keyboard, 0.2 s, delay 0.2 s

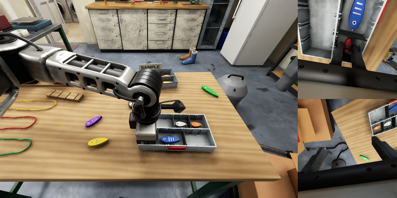R 308 137 168, 0 100 0, -98 0 18, 110. L -5 366 191, 0 100 0, -2 0 -100, 20. Base. Head 6 45. Camera 1225, 0 70 71, 100 0 0

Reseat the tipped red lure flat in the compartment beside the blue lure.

L> f1 z10
